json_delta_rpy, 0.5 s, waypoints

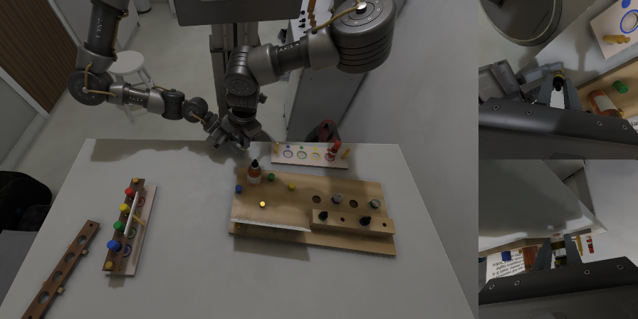R 364 -17 24, 47 71 -53, -83 56 0, 23. L 366 -13 67, 0 0 -100, 86 51 0, 20. Base. Camera 819 -66 666, -54 4 -84, 10 100 -1

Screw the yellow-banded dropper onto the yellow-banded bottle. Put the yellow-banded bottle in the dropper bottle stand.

{"right": {"position": {"x": 1.2, "y": -0.5, "z": 1.0}, "rotation": {"roll": -0.1, "pitch": 0.1, "yaw": -0.5}, "grip": 0.00}, "left": {"position": {"x": -0.7, "y": 0.5, "z": -0.5}, "rotation": {"roll": 0.1, "pitch": -0.1, "yaw": -62.0}, "grip": 0.00}, "base": {"forward": 0.1, "left": 0.0, "turn_left": 0.0}}
